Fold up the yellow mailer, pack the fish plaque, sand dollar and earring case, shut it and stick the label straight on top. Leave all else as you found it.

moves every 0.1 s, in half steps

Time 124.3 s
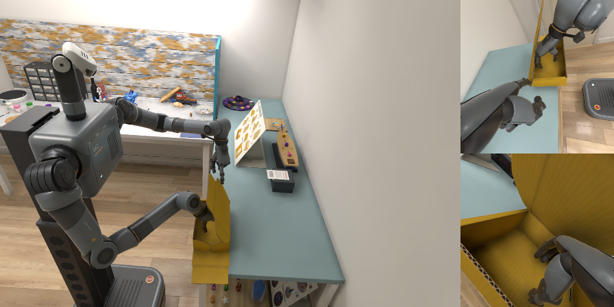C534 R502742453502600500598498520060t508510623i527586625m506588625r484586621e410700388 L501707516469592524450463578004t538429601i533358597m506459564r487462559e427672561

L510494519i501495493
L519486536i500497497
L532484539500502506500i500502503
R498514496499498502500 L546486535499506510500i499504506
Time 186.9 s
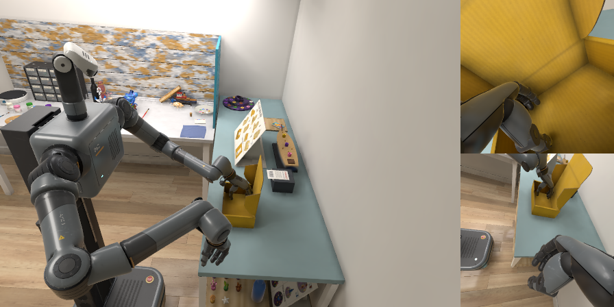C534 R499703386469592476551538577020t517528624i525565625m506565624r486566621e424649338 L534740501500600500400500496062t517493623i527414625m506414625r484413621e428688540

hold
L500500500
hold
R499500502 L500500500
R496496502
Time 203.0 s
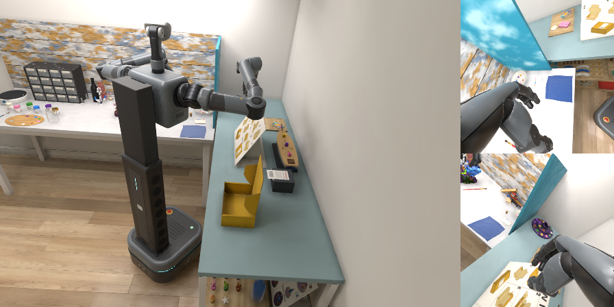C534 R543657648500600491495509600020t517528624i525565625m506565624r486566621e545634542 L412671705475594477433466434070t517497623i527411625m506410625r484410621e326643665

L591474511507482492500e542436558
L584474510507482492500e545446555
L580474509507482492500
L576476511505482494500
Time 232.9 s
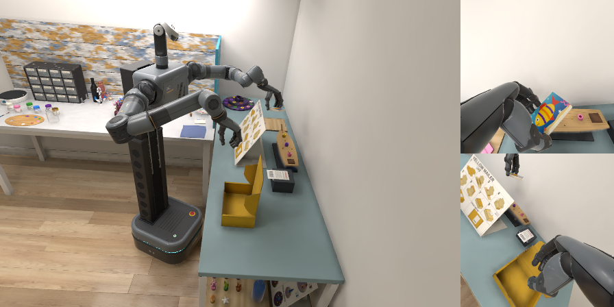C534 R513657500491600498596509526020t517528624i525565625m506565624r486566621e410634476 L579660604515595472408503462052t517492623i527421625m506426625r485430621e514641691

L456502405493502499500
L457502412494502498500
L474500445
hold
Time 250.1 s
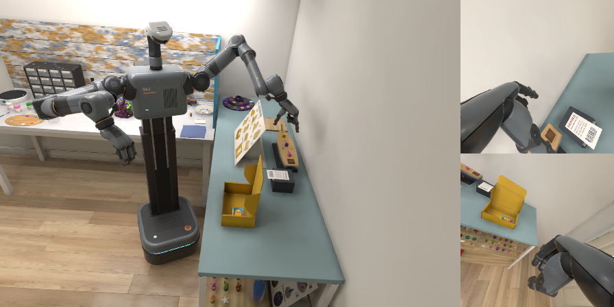C534 R412657461492600504588509453020t517528624i525565625m506565624r486566621e321635513 L588659546500600500410500545071t517513622i529394623m506456575r487460567e524586634

R497504492 B517499445
R494504492 L496500489 B521499436
B523499431
B523498430
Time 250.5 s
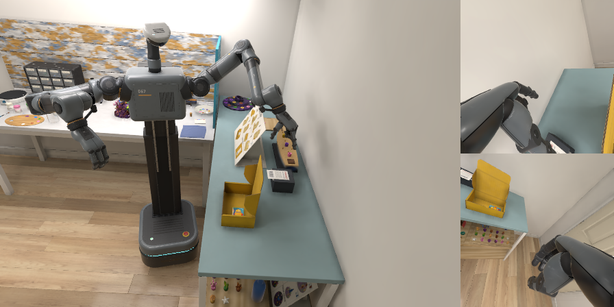C534 R388658454493600506577509437020t517528624i525565625m506565624r486566621e308634524 L576659505500600500420500560071t517513622i529394623m506456575r487460567e530587605

B523498430
B521499437
B518499448
L500500503 B514499459
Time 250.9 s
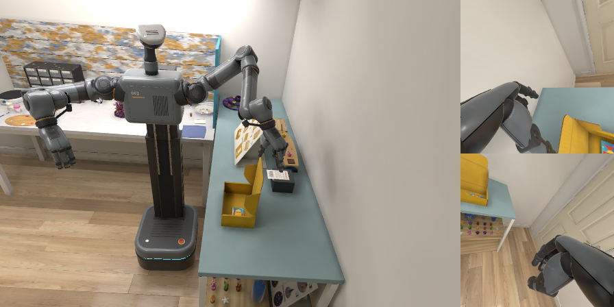C534 R361658453495600507564509424020t517528624i525565625m506565624r486566621e297634537 L556659467500600500433500574071t517513622i529394623m506456575r487460567e530587574

B509499472
R505498504 L505498507
L505498510 B501500507
R506496505 B499500523
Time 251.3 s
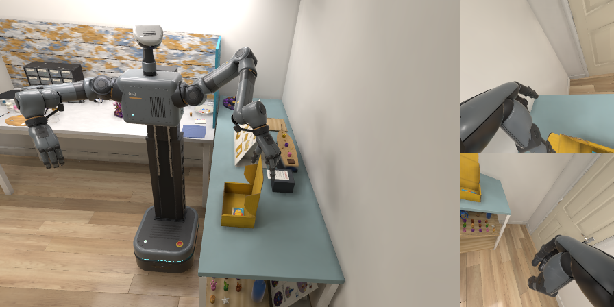C534 R355658454495600507560509421020t517528624i525565625m506565624r486566621e295635540 L550659459500600500437500577071t517513622i529394623m506456575r487460567e529586566

L505500504 B499500539
R504500498 L504502501 B499500552
R505500497 L504502501 B498500562
B498500568
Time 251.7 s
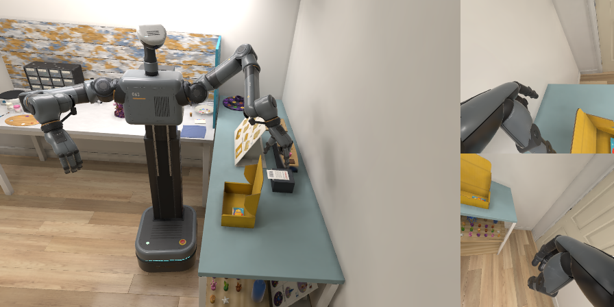C534 R372658448494600506569509429020t517528624i525565625m506565624r486566621e303635523 L565659477500600500428500569071t517513622i529394623m506456575r487460567e530586584

B498500570
B498500567
B498500559
B499500549
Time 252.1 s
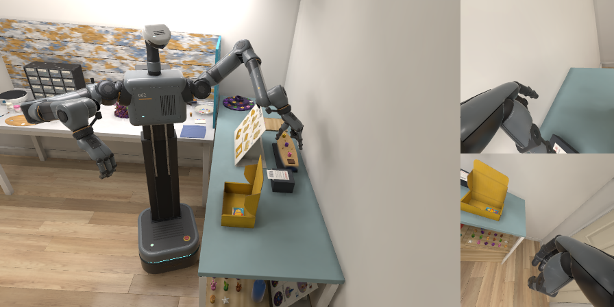C534 R402657443493600505583509444020t517528624i525565625m506565624r486566621e318635501 L585659511500600500415500553071t517513622i529394623m506456575r487460567e528586607

B499500535
R496500499 L498498496 B499500520
R496500499 L497498495
R494500500 B500500500
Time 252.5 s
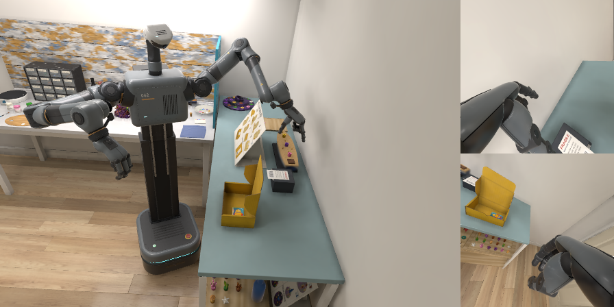C534 R416657442492600504588509452020t517528624i525565625m506565624r486566621e324635495 L591659527500600500411500545071t517513622i529394623m506456575r487460567e527586616

R496502499 B500500501
B500500504
B500500506
B500500508
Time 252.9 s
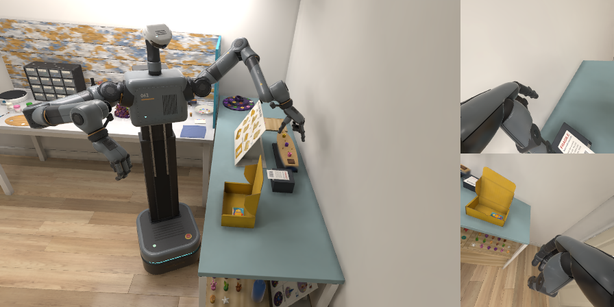C534 R416658442492600504588509453020t517528624i525565625m506565624r486566621e325635495 L591659528500600500410500544071t517513622i529394623m506456575r487460567e527586616

B500500510
B500500511
B500500512
B500500512
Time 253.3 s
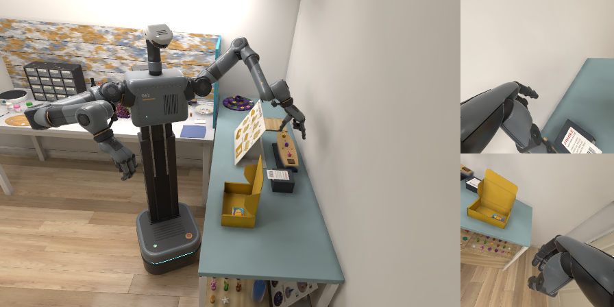C534 R420658442492600504589509455020t517528624i525565625m506565624r486566621e328635492 L592659533500600500409500542071t517513622i529394623m506456575r487460567e526586620

B499500513
B499500514
B500500516
B500500516
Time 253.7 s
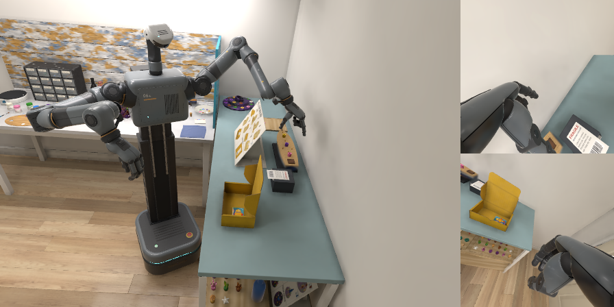C534 R426658442492600504591509459020t517528624i525565625m506565624r486566621e332635488 L594659540500600500407500538071t517513622i529394623m506456575r487460567e524586625

B499500517
B499500517
B500500517
B500500517
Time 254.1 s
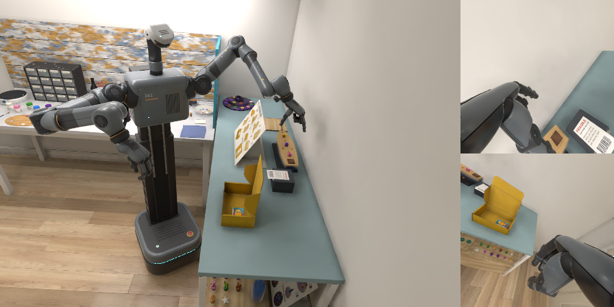C534 R434658443492600503593509465020t517528624i525565625m506565624r486566621e337635484 L597659551500600500405500532071t517513622i529394623m506456575r487460567e522586630

B499500517
B499500518
B500500517
B500500517
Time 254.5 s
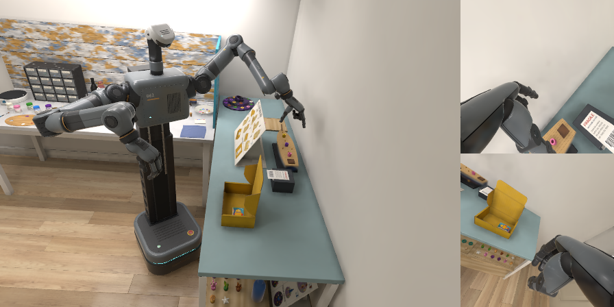C534 R442658445492600503595509470020t517528624i525565625m506565624r486566621e343635480 L598659561500600500404500527071t517513622i529394623m506456575r487460567e520586636

B499500516
B499500516
B500500515
B500500514
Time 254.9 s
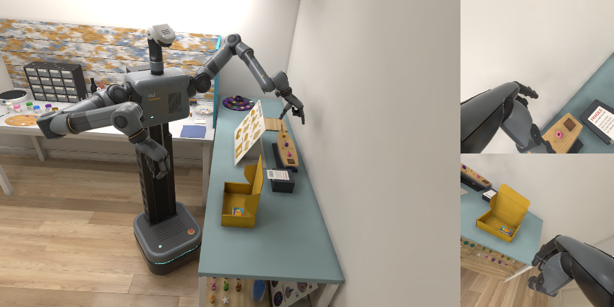C534 R449658446492600502596509474020t517528624i525565625m506565624r486566621e348635477 L600659570500600500403500522071t517513622i529394623m506456575r487460567e517586641

B500500513
B500500513
B500500512
B499500510
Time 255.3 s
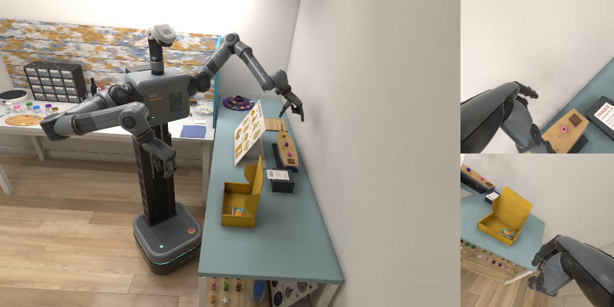C534 R454658448491600502597509478020t517528624i525565625m506565624r486566621e352635474 L600659577500600500402500519071t517513622i529394623m506456575r487460567e515586645

B499500508
B500500507
B500500506
B500500504
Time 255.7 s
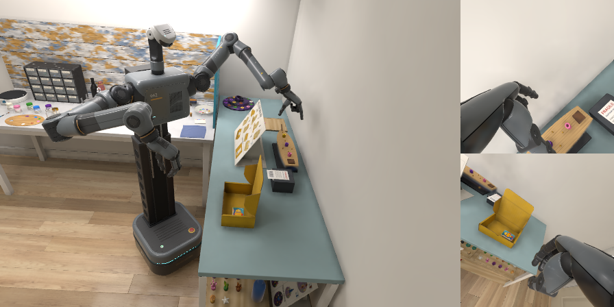C534 R457657449491600502598509480020t517528624i525565625m506565624r486566621e355635473 L600659581500600500401500517071t517513622i529394623m506456575r487460567e513586647

B500500502
hold
hold
hold
hold
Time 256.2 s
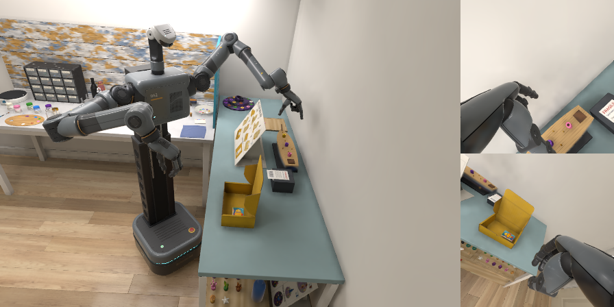C534 R458658449491600502598509481020t517528624i525565625m506565624r486566621e355635472 L600659582500600500401500516071t517513622i529394623m506456575r487460567e513586648

hold
hold
hold
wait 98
B499500506
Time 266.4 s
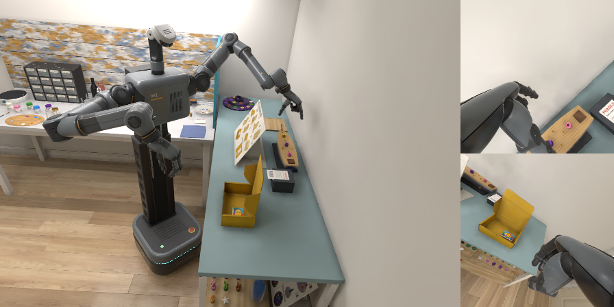C534 R458658449491600502598509481020t517528624i525565625m506565624r486566621e355635473 L600659582500600500401500516071t517513622i529394623m506456575r487460567e513586648

B498500518
L500500503 B497500535
R502498504 L500500506 B496500550
R505498507 L502502507 B494500560
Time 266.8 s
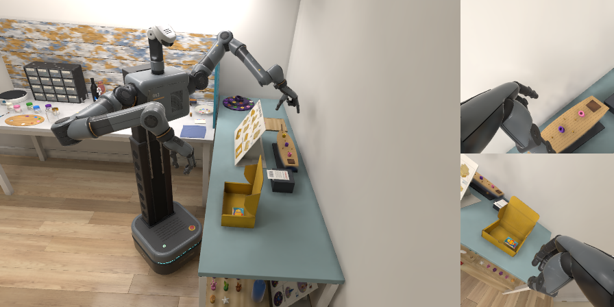C534 R473658455491600501599509492020t517528624i525565625m506565624r486566621e365635468 L599659604500600500400500505071t517513622i529394623m506456575r487460567e507586657

L502502507 B493500567
B493500571
B494499572
B494499568
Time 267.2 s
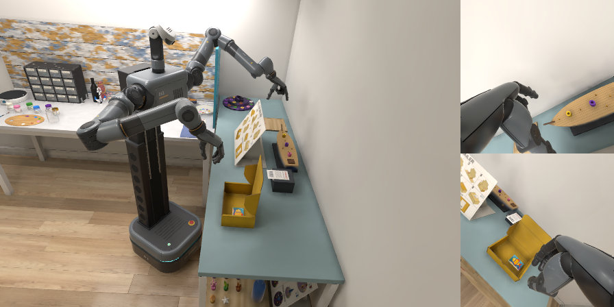C534 R498658473491600499599509513020t517528624i525565625m506565624r486566621e390635462 L589659645500600500401500483071t517513622i529394623m506456575r487460567e488586676

R501500498 L498498499 B494500562
R501500498 B495500552
B496500541
R497500497 L501500496 B497500526
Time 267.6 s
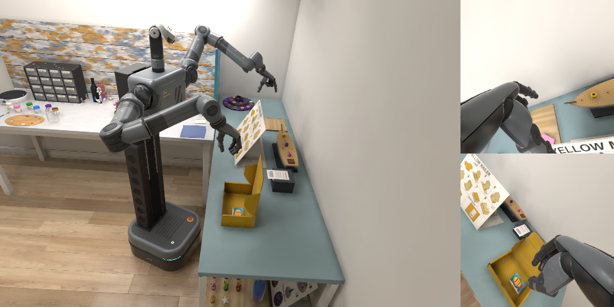C534 R512658487491600498596509527020t517528624i525565625m506565624r486566621e410635461 L579659670500600500405500470071t517513622i529394623m506456575r487460567e471586689

B499500511
R498502493 L501498493
R500502494
hold
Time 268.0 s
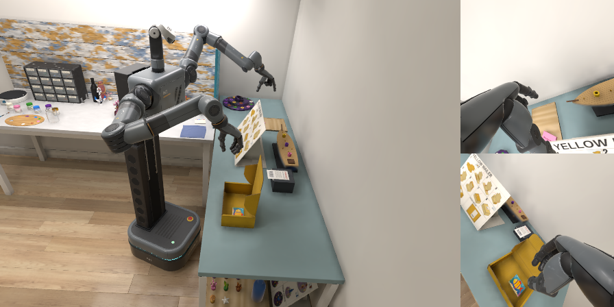C534 R514658488492600498595509529020t517528624i525565625m506565624r486566621e412635461 L577659672500600500405500468071t517513622i529394623m506456575r487460567e469586690

hold
hold
hold
hold
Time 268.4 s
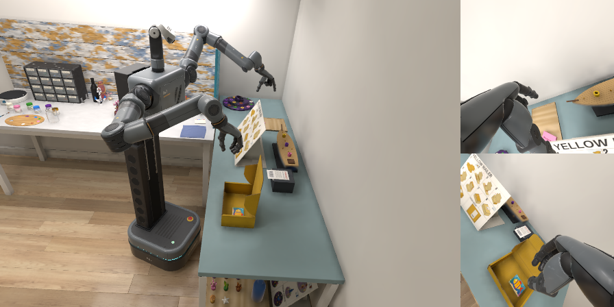C534 R513658488492600498595509528020t517528624i525565625m506565624r486566621e411635461 L577659672500600500405500468071t517513622i529394623m506456575r487460567e469586690

hold
hold
hold
hold
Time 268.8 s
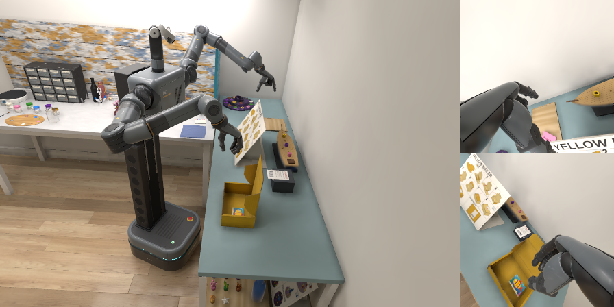C534 R513658488492600498595509528020t517528624i525565625m506565624r486566621e411635461 L577659672500600500405500468071t517513622i529394623m506456575r487460567e469586690

hold
hold
hold
hold
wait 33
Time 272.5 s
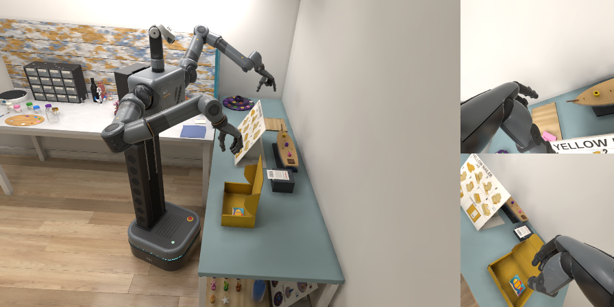C534 R513658488492600498595509528020t517528624i525565625m506565624r486566621e412635461 L577659672500600500405500468071t517513622i529394623m506456575r487460567e469586690

L508510542500502500500t500487502i499511502
L517522584500506500500t500483500i499517501
L521528601500506500500t500485498i499515498
L519526602498506499500t500494499i500505500
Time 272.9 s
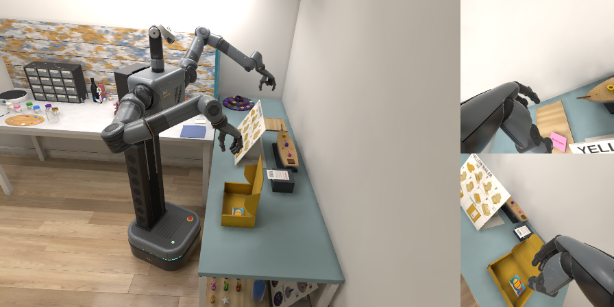C534 R513658488492600498595509528020t517528624i525565625m506565624r486566621e411635461 L581664689499600500404499472045t517496621i527412623m506456575r487460567e470588691

L519526599498506499500t500498500i500501500
L519524597501506498500t500495500i500505500m500501499r500500499
L516530594501504498500t500499498i500502497r500499500
L513540591501504498500t500496500i500504501m500500499
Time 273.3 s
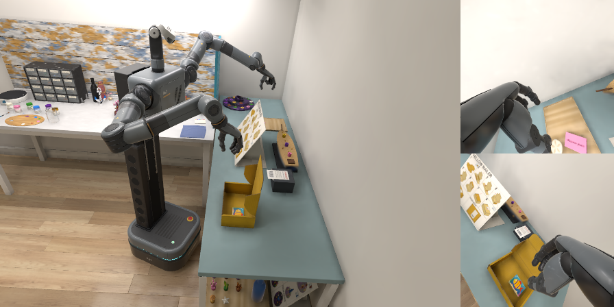C534 R513658488492600498595509528020t517528624i525565625m506565624r486566621e412635461 L585670710500600500403500476041t518493621i527414623m506457574r487459566e474595695

L510554583500504500500t500490499i499509500m500500497r500500497
L506566572500504500500t499502499i500499498m500500501r500501500
L502576555
L498582538r500500502
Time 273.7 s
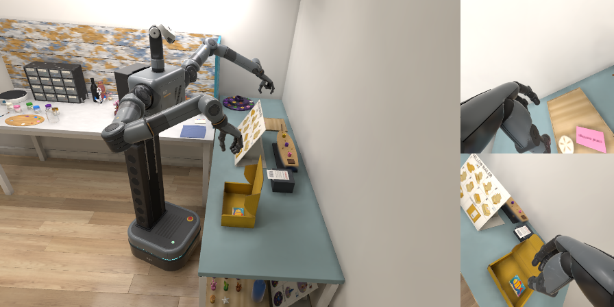C534 R513658488492600498595509528020t517528624i525565625m506565624r486566621e411635461 L586686725499600499402499478041t517493620i527414621m506457575r487460566e480605697

L493586526501500498500i500497500
L490588520
L490590518
L490590518
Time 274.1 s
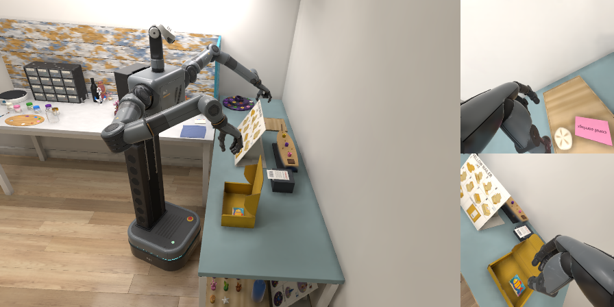C534 R513658488492600498595509528020t517528624i525565625m506565624r486566621e411635461 L584705729500600500402500479044t516495620i527413622m506456575r487460567e485614698

L491592516
L492584515
L492552509
hold
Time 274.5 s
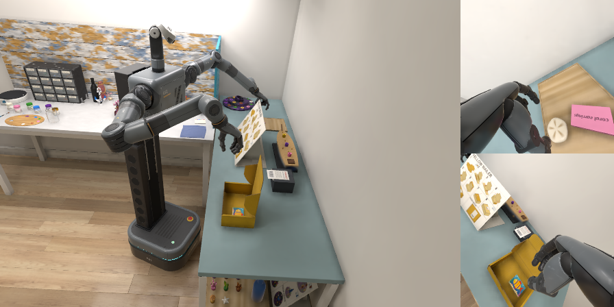C534 R514658488491600498595509528020t517528624i525565625m506565624r486566621e412635461 L583720731500600500402500479044t516495620i527413622m506456575r487460567e488624699

hold
hold
hold
hold
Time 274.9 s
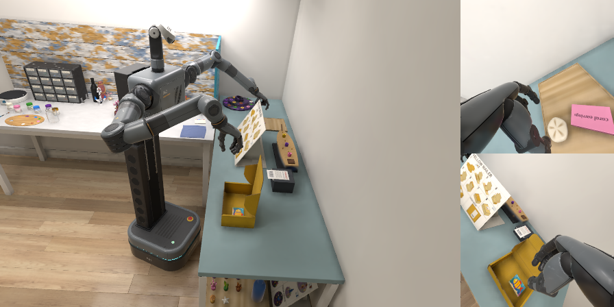C534 R513658488492600498595509528020t517528624i525565625m506565624r486566621e412635461 L583719731500600500402500479044t516495620i527413622m506456575r487460567e488624699

L503500500
hold
L501498498
hold
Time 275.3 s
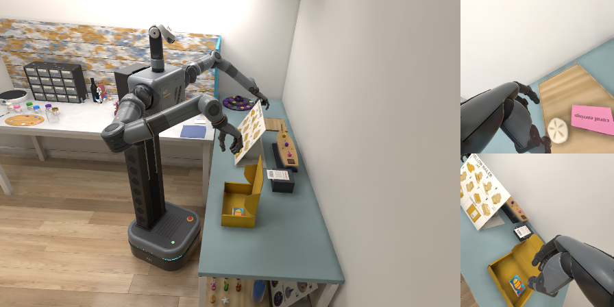C534 R513658488492600498595509528020t517528624i525565625m506565624r486566621e412635461 L583719731500600500402500479044t516495620i527413622m506456575r487460567e488624699

L500500500
hold
L497526503
L495570506
L495590506
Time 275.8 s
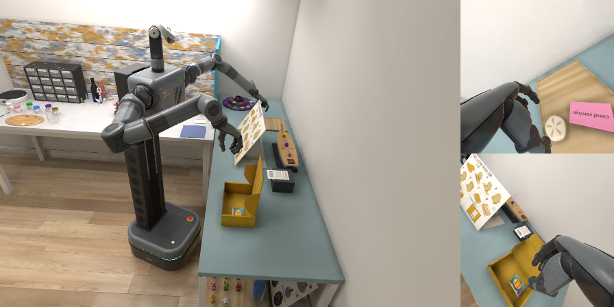C534 R513658488492600498595509528020t517528624i525565625m506565624r486566621e412635461 L582726732500600500402500479044t516495620i527413622m506456575r487460567e490630698

L497576503
L499554502
L500536500
L500520500
